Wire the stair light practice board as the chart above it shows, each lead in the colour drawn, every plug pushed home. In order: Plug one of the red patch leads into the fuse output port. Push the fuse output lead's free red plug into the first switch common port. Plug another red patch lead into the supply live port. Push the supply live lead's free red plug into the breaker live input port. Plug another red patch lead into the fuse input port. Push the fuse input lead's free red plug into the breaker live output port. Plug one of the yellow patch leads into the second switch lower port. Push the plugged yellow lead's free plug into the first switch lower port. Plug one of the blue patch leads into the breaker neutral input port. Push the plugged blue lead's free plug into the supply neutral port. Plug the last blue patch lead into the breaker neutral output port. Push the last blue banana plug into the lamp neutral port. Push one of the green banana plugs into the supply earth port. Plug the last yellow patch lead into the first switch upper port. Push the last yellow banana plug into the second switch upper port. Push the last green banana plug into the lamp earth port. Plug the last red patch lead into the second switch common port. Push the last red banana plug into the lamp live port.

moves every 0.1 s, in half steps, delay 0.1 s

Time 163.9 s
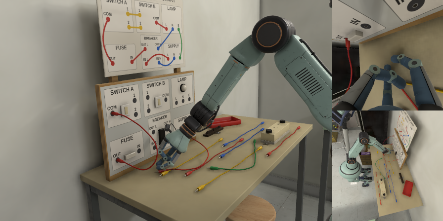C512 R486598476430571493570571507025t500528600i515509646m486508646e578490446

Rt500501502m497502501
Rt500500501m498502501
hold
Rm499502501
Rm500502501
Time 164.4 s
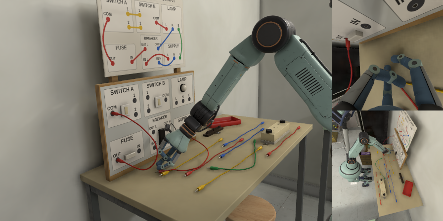C512 R486598476430571493570571507027t500528602i515509646m484509647e578490446

R500500498m501501501
Rm502501501
hold
Rm501500500
Rm500499499
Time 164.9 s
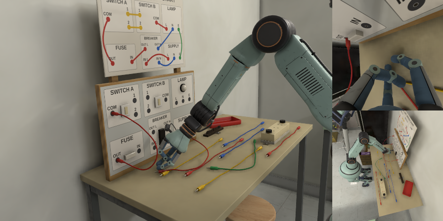C512 R486598476430571493570571507025t500528602i515509646m486509647e578489446

Rm499499498
Rm498499498
Rm498500500
R502488500m499501501
R504474500502500502500
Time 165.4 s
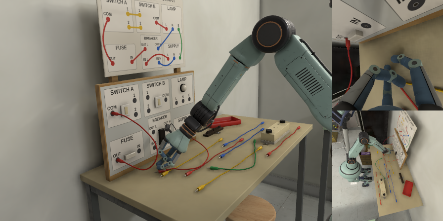C512 R486598476430571492570571507026t500528603i515509646m485508646e578490446

R517464496504500504500
R535458490505502507500
R556464484504504504500
R571476479502506502500
R562500482498504498500
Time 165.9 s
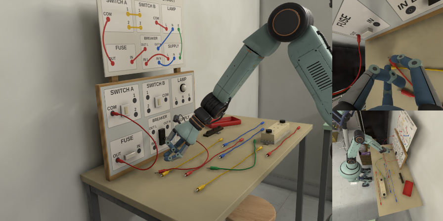C512 R496588473427568496568573508026t500528603i515509646m485509647e587483440

R543524488496502496500
R521534494495502493500
R506530499
R500518500498500496500
R500508500498500498500
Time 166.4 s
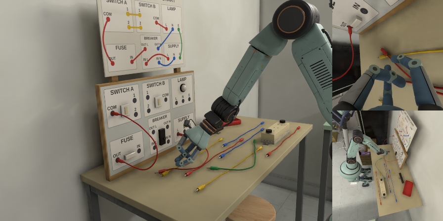C512 R504594471429570496570571504026t500528602i515509646m485509647e590481438

R500502500
hold
hold
R468504495500496500500
R435508491500492500500
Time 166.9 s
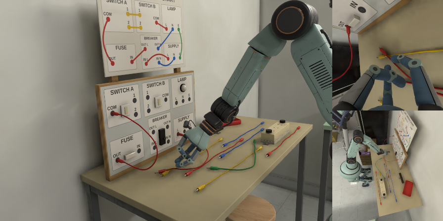C512 R503594471429571496571571504026t500528602i515509646m485509647e589482439

R421510490500490500500
R427510488500492500500
R450516493
R476522498
R492522499
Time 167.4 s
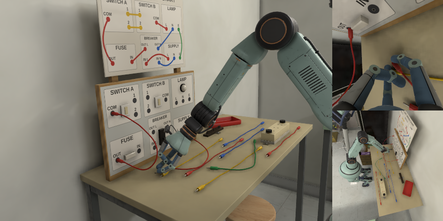C512 R486598468430571491571570509026t500528603i515509646m485508646e579488443

R500520498
R506516501m499509502
R512512503502498500500m497516504
R522508502m493519506
R530508505502500500500i500501501m491520506
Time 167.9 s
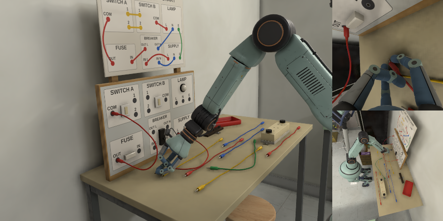C512 R487600468430571490570571509024t500528603i515507646m485502646e578489444

R534508505i500503502m491520505
R536508506t500500499i500504502m493519503
R534508505i501505502m497517501
R534508505i502507502m500515500
R536508504t500500501i503508502m504513500
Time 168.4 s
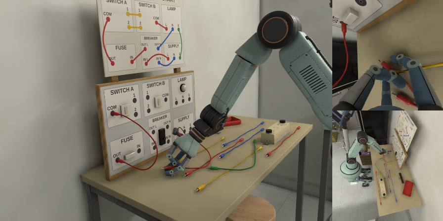C512 R495600470429570491570571509028t500528601i514507647m479506648e581487444

R532508503i503509501m507510499
R522504504i504510501m510509499
R512500503i504510500m511508499
R508490503m511507500
R512478501i503506501m507504501
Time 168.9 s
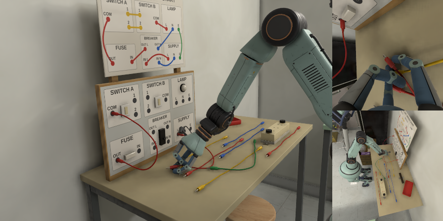C512 R501599470430571491570571509027t500528602i516512646m489512646e584485443

R522470502i501500502m500498502
R530472503i497491501m492490502
R520484502i495489499m490491500
Ri496494498m494495499
Rm498501499
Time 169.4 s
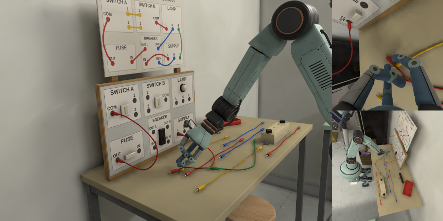C512 R505594471430571491570571509026t500528602i516508648m485506648e590482439

hold
Ri501501500m501502500
hold
hold
R514500497500498500500
R525500495500492498500
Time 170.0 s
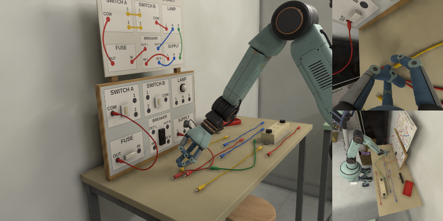C512 R505594471430571491570571509026t500528602i515508646m485509647e590482439

R523500496500478500500
R512502499500464502500
R510504501500454502500
R510500501502450502500
R510500501502454500500
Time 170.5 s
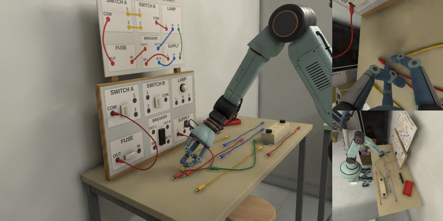C512 R510594470434570474565571526026t500528603i515508646m485509647e589483443

R508502501500462498500
R512502497498476498500
R515500495498490498500
R510500497
hold
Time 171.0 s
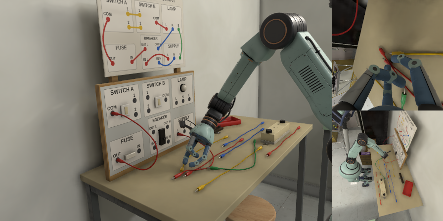C512 R514594469445571456555571544026t500528602i515509646m485509647e586487449

hold
hold
hold
R482504482500504500500
R464510464500508500500
R458512455500510500500
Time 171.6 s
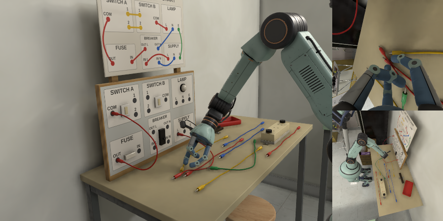C512 R513594467444571457556571543026t500528602i515509646m485509647e586487448

R462512460500510500500
R474516475500508500500
R491524491
R498524500
R500520502
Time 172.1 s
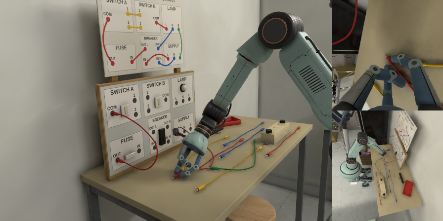C512 R505599459441571461559570539026t500528602i515509646m485509647e583487446

R500512500
Ri500505502m499506501
Ri500509503m499511501
Ri500512504m498515502
Ri500515504m497516503
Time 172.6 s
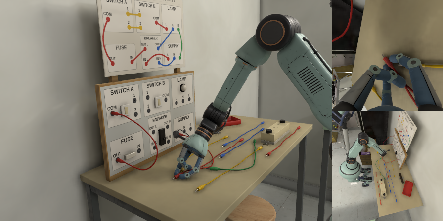C512 R505601459441571461559571539023t500528602i514505646m485505645e582488447

Ri503516504m496517504
hold
hold
Ri487493494m511494496
Ri486492491m514493492
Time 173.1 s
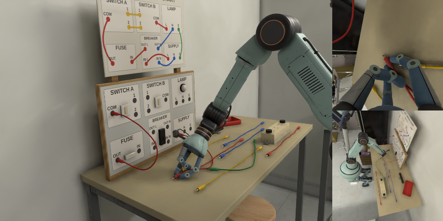C512 R505600459441570461559571539024t500528602i513507647m485508646e582488447

Ri487493492m513494493
Ri490498494m511499495
Ri489500495
hold
Ri489499495m511500496
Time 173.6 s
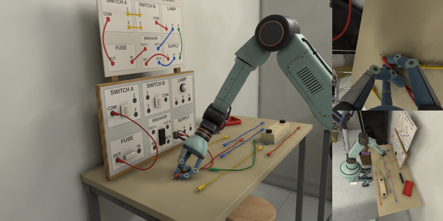C512 R505601459441571461559571539018t500528603i510502644m488502644e581489447

hold
hold
Ri484496491m516497492
Rt500500497
Rt500500496
Ri484497491m515498492
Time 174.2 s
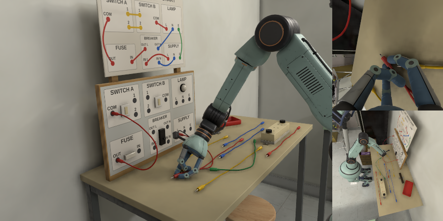C512 R505602459441571461559571539017t500528602i510501644m489501643e581489447

hold
hold
hold
hold
hold
R500484500504502500500
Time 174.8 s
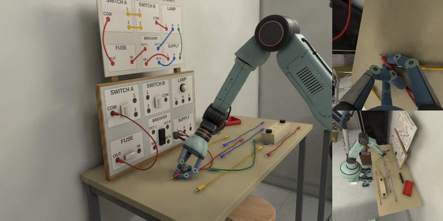C512 R505602459441571461559571539017t500528599i511501644m489501643e581489447

R500466502508508501500
R499456506512520499500
R497458512515534493500
R496468524515542491500
R492478535513548491500
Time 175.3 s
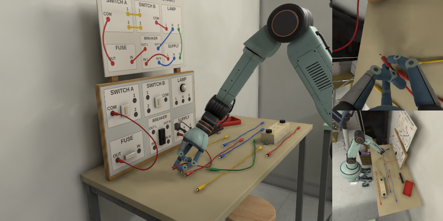C512 R504594461438575476566566536017t500528599i511501644m489501643e588482439

R492490539511552491500
R490494539511554493500
R490498537510552497500
R490500537512552499500
R490502537512552499500
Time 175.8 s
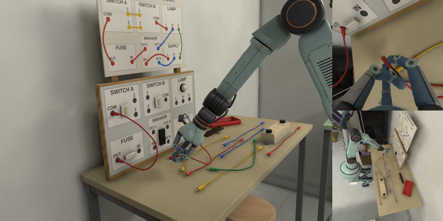C512 R502591472441579514580559507017t500528599i511501644m489501643e592479433

R488502539512554503500
R486500541513552507500
R482500542513548509500
R480500538513542509500
R479500530511532507500
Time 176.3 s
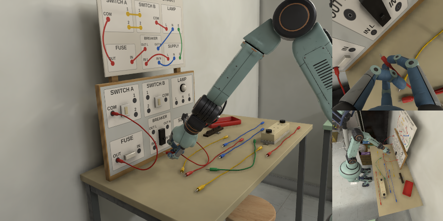C512 R499591485453574549573563475017t500528599i511501644m489501643e585482434

R482500522507520507500
R484502516
R491500509
R498500504502500500500
hold
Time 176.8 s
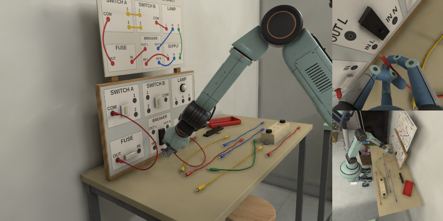C512 R494591491459569560566568467017t500528599i511501644m489501643e578485435

hold
hold
hold
R493502505502502502500
R487504513502502504500
R484504514504502504500
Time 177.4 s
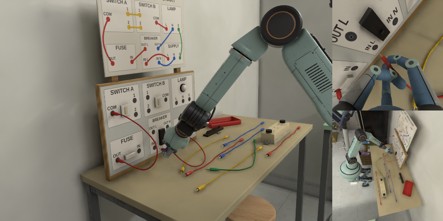C512 R494591491458568561565569468017t500528599i511501644m489501643e577486435

R486502515504502504500
R489502511
R491500509
R491500507
R493500507
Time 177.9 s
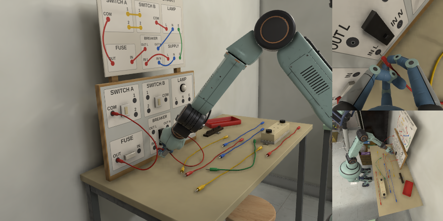C512 R490592495457565563562571468017t500528599i511501644m489501643e575488437

R493500507
R493500507
R495500506
hold
hold
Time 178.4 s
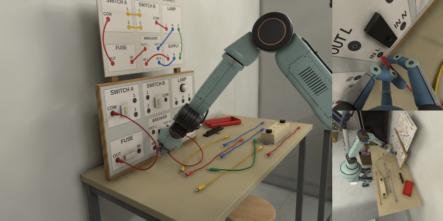C512 R489592496457565563563571468017t500528599i511501644m489501643e573489437

hold
hold
R498500502
R496500504
R491500507
R487500511
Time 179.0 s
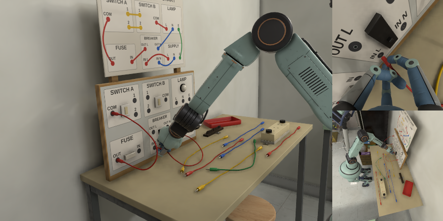C512 R488592497457565563562571468017t500528599i510502644m489501643e573489437

R489500509
hold
hold
hold
Rt500500501i507504499m493504499
hold
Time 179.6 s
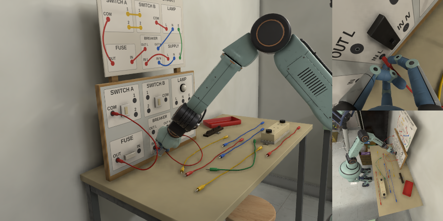C512 R487591497457565563563571468017t500528599i510503644m489502643e573490438

Rt500500502
Rt500500502i507504500m493504500
Ri501502503m500502503
Rt500500498i497500502m505500502
Ri494499501m508499501
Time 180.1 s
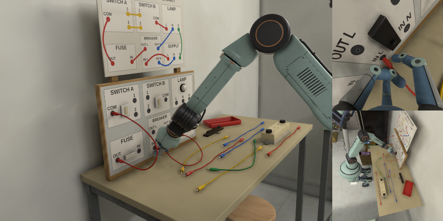C512 R486591498457565563562571468030t500528602i518508644m481507643e572490438

Ri496499502m505500502
hold
Rm500501502
Rt500500501
Rt500500502
R502500498
R511496487t500500502
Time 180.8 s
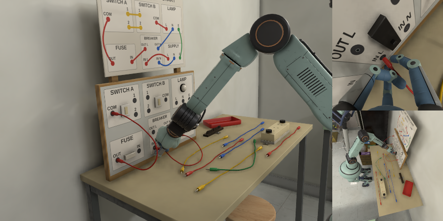C512 R486591498457565563562571468023t500528600i514507647m486508646e572490438

R521494476
R516494482
hold
hold
hold
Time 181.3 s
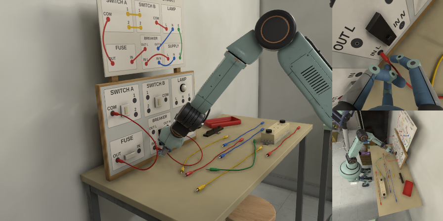C512 R490590494457565563562571468023t500528602i514507647m486508646e575488436

hold
hold
Ri492496498m509495498
Ri486492492m514492492
Ri486492491m514492491
Ri486493491m514493491
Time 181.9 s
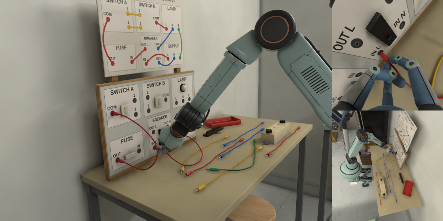C512 R489591494457565563562571468016t500528602i509505645m491504645e575488436

R500500500i485495490m515495490
Rt500500499i483498490m516497490
Rt500500498
Rm516498491
Ri484498491
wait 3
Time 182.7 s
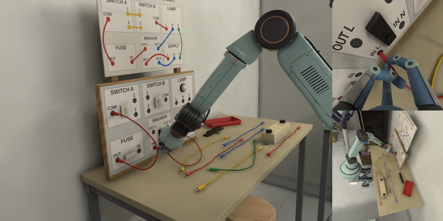C512 R490591494457565563563571468013t500528600i508501643m492501643e575488436

R504502500
R504506500
R497504506
R491500511
R487498513
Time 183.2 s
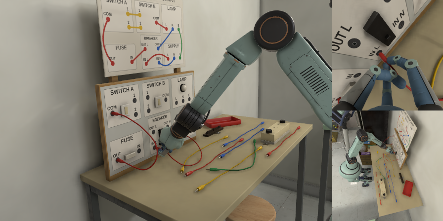C512 R490591495457565562563571468013t500528600i508502643m492502643e574488437

R484498514
R484498514
R487496513
R487498513
R491500509t500500502
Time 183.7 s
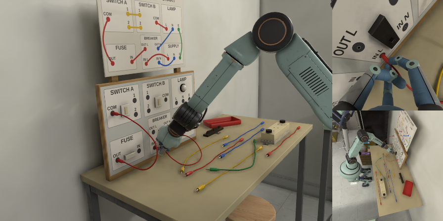C512 R487590496457566562563571468016t500528600i509506644m493506643e573489437

R500504504
R506508499t500500499
hold
Ri484497491m516497491
Ri484499492m516499492
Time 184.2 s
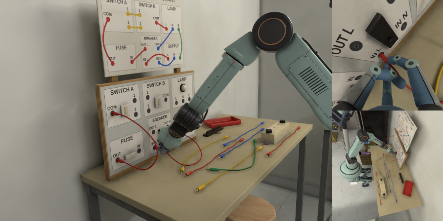C512 R488591496457565563562571468014t500528600i509502643m492502643e573489437

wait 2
Rt500500501i507504499m493504499
Rt500500502
hold
R502500500i508505500m491505501
Rt500500498i503503502m496503503
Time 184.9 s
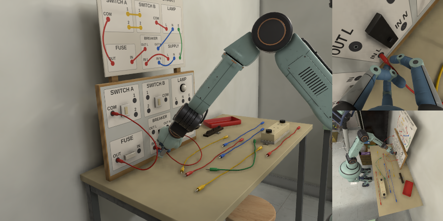C512 R488591496457565563562571468023t500528602i515506642m486506642e573489437

Ri500502503m499502503
Ri496499502m503500502
Ri497500502m502500502
Rm501500502
Rt500500501
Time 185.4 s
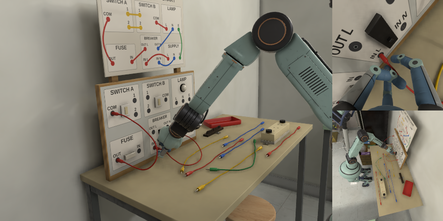C512 R488591496457565563562571468026t500528599i515509646m484509646e574489437

Ri500500501
Rt500500502
R500498498t500500502
R505482492500494500500
R512466485500488500500
R520458478496474498500
R529460473495460493500
R541468470493450489500
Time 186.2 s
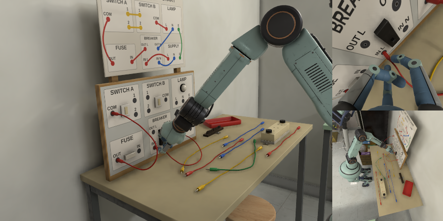C512 R491585493452566557566571474026t500528602i515509647m485509647e581484435

R549480471491446485500
R551494473491444485500
R551502473493444487500
R551508475491442489500
R551510477491442491500
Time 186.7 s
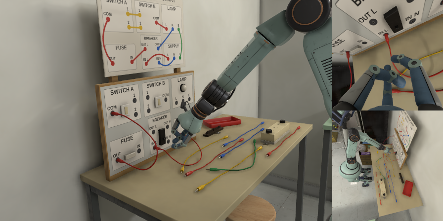C512 R503581484439575525579561507026t500528602i515509647m485509647e596477431

R551512477488444495500
R551514477486444497500
R553520477484442500500
R551526477480444502500
R542534482478452502500
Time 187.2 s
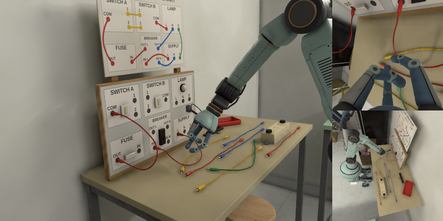C512 R517584476439578483567562541026t500528602i515509647m485509647e597478436

R527540491480464502500
R515540495482476502500
R504534498488488501500
R500520500494494499500
hold
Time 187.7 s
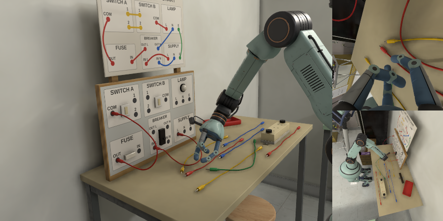C512 R524593473447571453552571548026t500528602i515509647m485509647e589486450

hold
hold
hold
R487508487
R474514475500502500500
R469516471
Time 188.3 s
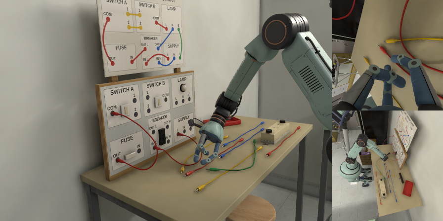C512 R524594472448570452552571548026t500528602i515509647m485509647e588487451

R471514471
R482520480
R493524493
R498524500
R500520500
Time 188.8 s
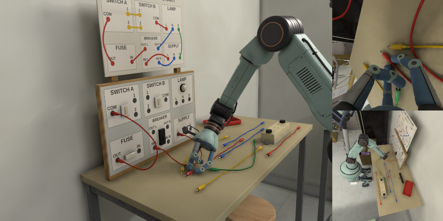C512 R518600466448571452552571547026t500528602i515509647m485509647e585489451

R498516498i501504501m500505501
Ri502510503m500511503
Ri503516504m499515504
Ri504517504m498516504
Ri489506501m512506500
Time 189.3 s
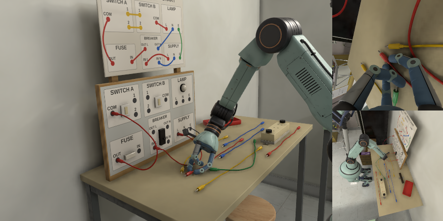C512 R518601466447570452552571547022t500528602i514504645m486503645e584490452

Ri483497491m517497491
R498514500m516497491
Ri491501494m509500494
Rt500500498i493504498m508503497
Ri494505499
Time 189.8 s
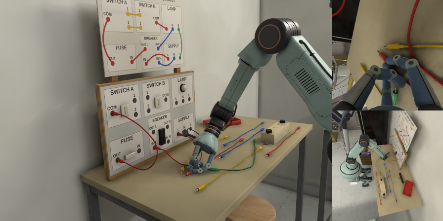C512 R518602466447570452552571547013t500528602i508500642m492500641e584490453

Ri495505499m508502497
hold
hold
hold
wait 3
Rt500500502i486498494m513497493
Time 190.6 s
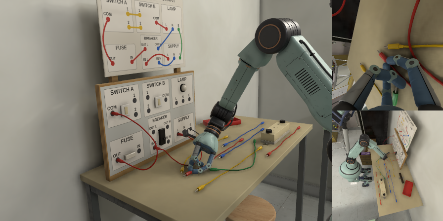C512 R518602466447570452552571547013t500528600i509501641m493501641e584490452

Rt500500499i486499494m514498493
hold
Ri487500494
hold
Rm513499493
hold
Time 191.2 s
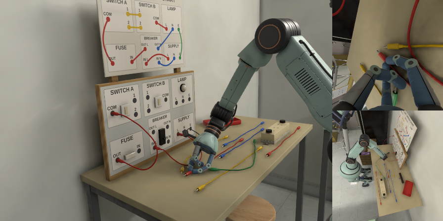C512 R518602466447570452552571547013t500528599i508499642m493499641e584490453

hold
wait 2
R498484498504504500500
R498466498510512501500
R492454497514524497500
R480456500517536496500
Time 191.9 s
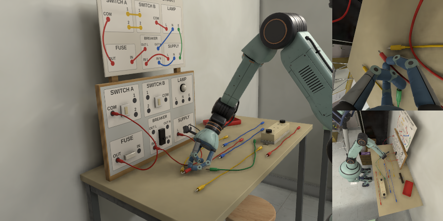C512 R517598466444573459555569547012t500528599i508500642m493500641e586487449

R466464500517546494500
R456474501515552493500
R449480503512558497500
R449486503510558499500
R449490503506558501500
